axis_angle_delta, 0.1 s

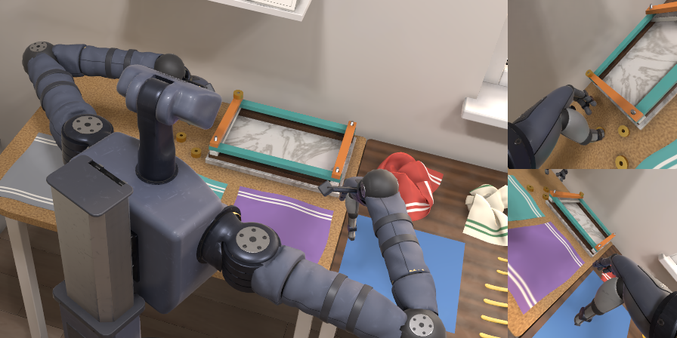R 405 -245 932, 0 0 -100, 74 67 0, 96, tips 15 -12 123, 21 106 124, 4 106 125, -13 107 122, -28 104 102. L 463 267 896, 0 0 -100, -99 -15 0, 42, tips 15 -15 126, 23 -80 127, 6 -65 121, -10 -40 66, -22 -39 60. Base. Camera -675 -733 2144, 59 42 -69, 63 -77 8

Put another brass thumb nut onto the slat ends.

right position: 0.0 0.0 0.0
left position: 0.0 0.0 0.0; gripper: 6.7; thumb: 0.0 2.7 -0.2; index: -0.7 -2.5 -0.3; middle: 0.0 2.0 -4.1; little: 0.0 0.0 0.0
base: 0.0 0.0 0.0
